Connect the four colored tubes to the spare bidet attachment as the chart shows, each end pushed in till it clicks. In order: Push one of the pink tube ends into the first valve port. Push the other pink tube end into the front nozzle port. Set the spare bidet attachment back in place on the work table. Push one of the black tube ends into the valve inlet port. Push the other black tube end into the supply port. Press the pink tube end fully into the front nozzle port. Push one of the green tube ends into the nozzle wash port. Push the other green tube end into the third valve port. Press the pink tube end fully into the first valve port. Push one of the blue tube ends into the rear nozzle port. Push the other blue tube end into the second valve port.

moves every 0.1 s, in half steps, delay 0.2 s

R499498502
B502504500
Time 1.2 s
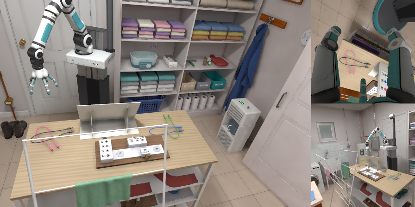C535 R326711565500600500599500485158t500410647i585472647m553573647r447573647l415472647e355575630

B507514500
B514528500
B520540500
R510500497 B524548500
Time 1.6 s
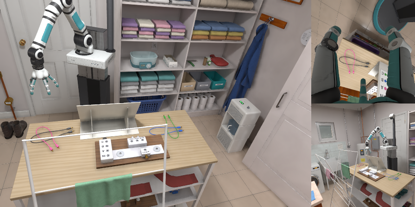C535 R333711560500600500599500485158t500410647i585472647m553573647r447573647l415472647e360575626

B526552501
B525550501
B522544500
B517534500
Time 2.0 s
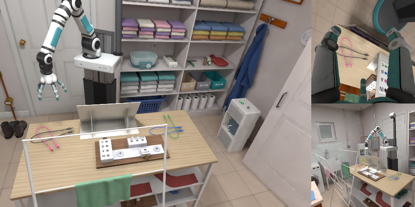C535 R351711547500600500599500485158t500410647i585472647m553573647r447573647l415472647e379575613

B510521500
hold
hold
hold
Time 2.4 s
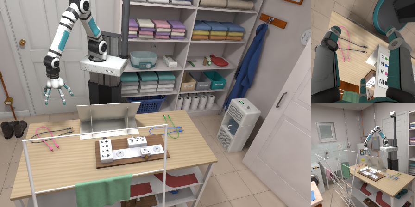C535 R360711541500600500599500485158t500410647i585472647m553573647r447573647l415472647e388575607

hold
hold
hold
hold
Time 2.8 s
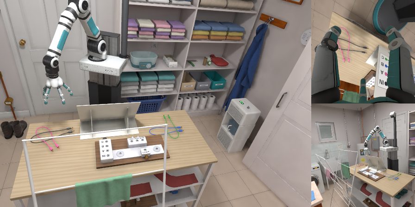C535 R360711541500600500599500485158t500410647i585472647m553573647r447573647l415472647e388575607

hold
hold
hold
R499498502498506499500t500501500i499500500l501500500
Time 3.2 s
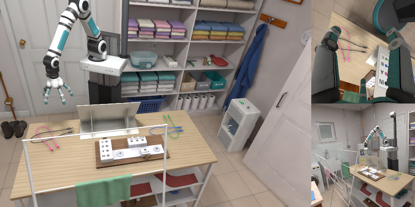C535 R360711541500600500599500485158t500410647i585472647m553573647r447573647l415472647e388575607

R499500502500516497500t500504500i496501500m498497500r502497500l504501500
R498500499500524497500t500507500i493502500m496494500r504494500l507502500
R497500498499530494500t500509500i491503500m494492500r506492500l509503500
R495502496498536493500t500510500i491503500m494492500r506492500l509503500
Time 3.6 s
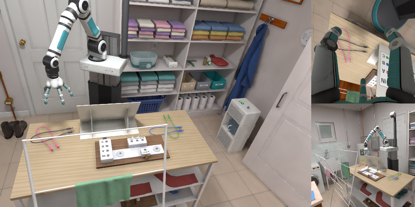C535 R360711541501600500597499475155t500415647i581473647m550569647r450569647l419473647e388575606

R496504495499540492500t500508500i491503500m494492500r506492500l509503500
R496504492499544492500t500506500i490503500m494491500r506491500l510503500
R495504491499544492500t500505500i490504500m494491500r506491500l510504500
R496502495499528494500t500506500i490504500m494491500r506491500l510504500
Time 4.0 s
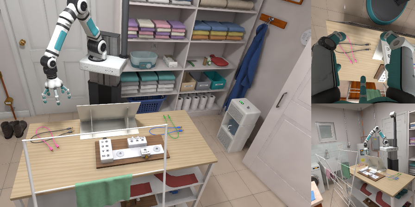C535 R359712539507600498585493448130t500426647i569477647m543559647r457559647l431477647e386577605

R498500499t500507500i490504500m494491500r506491500l510503500
R499498502500502500500t500508500i489503500m493491500r507491500l511503500
R500498503t500508500i489503500m493491500r507491500l511503500
Rt500508500i489503500m493491500r507491500l511504500
